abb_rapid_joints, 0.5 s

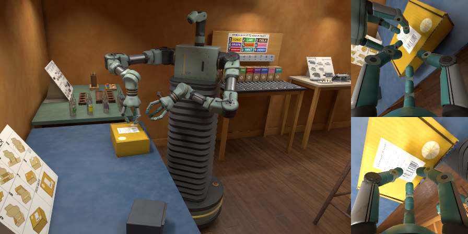R joints 85 48 -97 104 113 -97 -41, 486 -252 136, 0 0 -100, -62 79 0, 30, tips 0 -23 147, 20 12 147, -20 12 147. L joints 55 11 -85 120 39 -82 137, 428 -165 161, 51 -64 -57, -86 -31 -41, 34, tips 0 25 147, 22 -13 147, -22 -12 147. Torso joints 425. Base. Camera 1680 352 660, -90 -27 -35, -30 95 5
T_ROB_R: MoveAbsJ [84.9,47.6,-96.6,104.4,112.8,-96.6,-41.2], vmax, fine, tool0;
T_ROB_R: g_MoveTo 30.4;
T_ROB_R: Set_thumb [0.0,-22.8,146.8];
T_ROB_R: Set_index [20.4,11.8,146.9];
T_ROB_R: Set_middle [-20.0,11.7,146.9];
T_ROB_L: MoveAbsJ [55.1,11.5,-84.7,120.3,38.9,-82.1,137.2], vmax, fine, tool0;
T_ROB_L: g_MoveTo 34.2;
T_ROB_L: Set_thumb [0.0,25.1,146.8];
T_ROB_L: Set_index [21.9,-12.6,146.6];
T_ROB_L: Set_middle [-21.6,-12.3,146.8];
Set_torso [425.0];
Set_base [0.0,0.0,0.0];

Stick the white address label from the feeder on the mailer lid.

T_ROB_R: MoveAbsJ [91.4,65.4,-96.6,119.5,119.5,-102.5,-42.0], vmax, fine, tool0;
T_ROB_R: g_MoveTo 30.2;
T_ROB_R: Set_index [19.5,11.9,147.0];
T_ROB_R: Set_middle [-20.2,11.5,146.8];
T_ROB_L: MoveAbsJ [55.1,11.6,-84.7,120.3,38.9,-81.9,137.1], vmax, fine, tool0;
T_ROB_L: g_MoveTo 34.1;
T_ROB_L: Set_thumb [0.0,24.7,146.8];
T_ROB_L: Set_index [21.5,-12.3,146.6];
T_ROB_L: Set_middle [-21.3,-12.2,146.7];
Set_base [-0.1,0.0,0.0];
